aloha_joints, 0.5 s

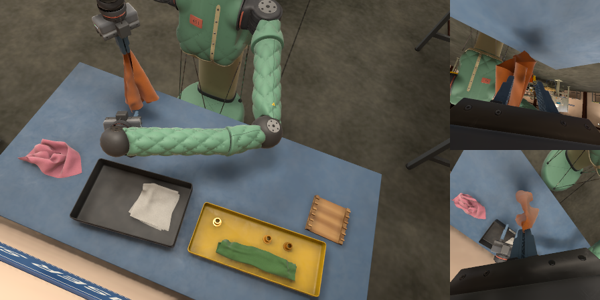R joints 117 37 -79 108 -61 107 -162, 620 -84 437, 0 0 -100, -86 50 0, 2. L joints 85 22 -73 83 139 -102 -81, 722 -63 230, -74 -36 -58, 43 -90 0, 45. Torso joints 546. Base. Camera 1150 373 1089, -45 -8 -89, -35 93 9
[1.481, 0.381, -1.273, 1.444, 2.426, -1.780, -1.420, 0.41, 2.034, 0.642, -1.384, 1.884, -1.063, 1.870, -2.830, 0.02, 0.546, 0.000, 0.000, 0.000]

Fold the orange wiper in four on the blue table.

[1.481, 0.381, -1.273, 1.445, 2.426, -1.780, -1.420, 0.41, 2.034, 0.642, -1.384, 1.884, -1.063, 1.870, -2.831, 0.00, 0.546, 0.000, 0.000, 0.000]
